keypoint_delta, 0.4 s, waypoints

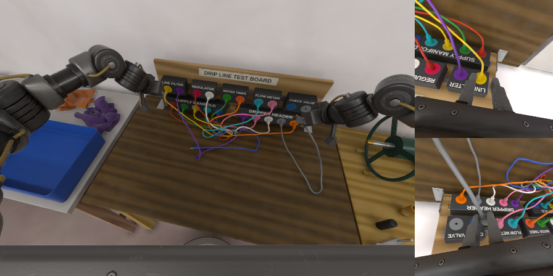R 360 509 449, -14 83 55, -97 0 -25, 14. L -212 504 597, 12 80 58, -98 0 21, 28. Base. Head 0 54. Camera 723, 0 81 58, 100 0 0

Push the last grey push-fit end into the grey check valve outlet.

R525518546546500490573500514 L500500500 B500500500
